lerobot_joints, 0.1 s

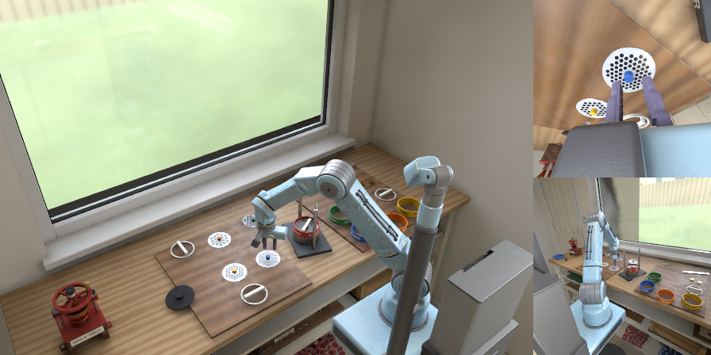R joints -35 37 -11 99 -4 53 51, 526 239 65, -1 0 -100, -72 -69 1, 26. Torso joints 463. Base. Camera -531 966 1241, 68 -47 -56, -57 -82 -1
{"j1.pos": -34.9, "j2.pos": 36.5, "j3.pos": -11.2, "j4.pos": 99.2, "j5.pos": -4.4, "j6.pos": 53.2, "j7.pos": 51.0, "grip.pos": 36, "t1.pos": 462.9, "forward.pos": 0.0, "left.pos": 0.0, "turn_left.pos": 0.0}

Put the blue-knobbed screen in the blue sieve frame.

{"j1.pos": -36.2, "j2.pos": 37.2, "j3.pos": -10.7, "j4.pos": 100.9, "j5.pos": -3.4, "j6.pos": 50.3, "j7.pos": 52.3, "grip.pos": 36, "t1.pos": 462.9, "forward.pos": 0.0, "left.pos": 0.0, "turn_left.pos": 0.0}
